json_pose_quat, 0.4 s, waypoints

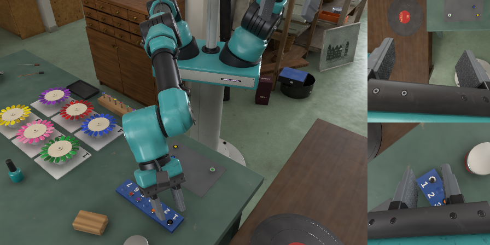R 917 70 71, 46 41 -79, 67 -74 0, 37. L 588 252 402, 59 -13 -80, -53 -81 -26, 94. Camera 1280 195 644, -74 -19 -65, -24 97 0
{"right": {"position": [0.917, 0.070, 0.071], "rotation": [0.116, -0.883, -0.338, -0.303], "gripper": 0.037}, "left": {"position": [0.588, 0.252, 0.402], "rotation": [0.038, -0.897, 0.307, -0.317], "gripper": 0.094}}

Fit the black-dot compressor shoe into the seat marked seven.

{"right": {"position": [0.921, 0.073, 0.032], "gripper": 0.018}}
